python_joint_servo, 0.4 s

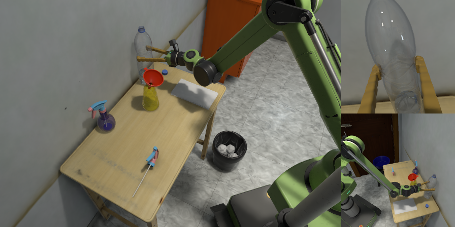R joints -24 50 149 69 27 -72, 869 481 191, 64 75 -17, 76 -65 0, 77. Torso joints 233. Camera -119 642 967, 60 -18 -78, -28 -96 0
arm.servo_j([-0.415, 0.875, 2.601, 1.209, 0.468, -1.259])
arm.gripper.move(0.077)
torso.move(0.233)

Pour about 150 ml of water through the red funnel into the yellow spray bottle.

arm.servo_j([-0.419, 0.824, 2.576, 1.186, 0.452, -1.273])
arm.gripper.move(0.067)
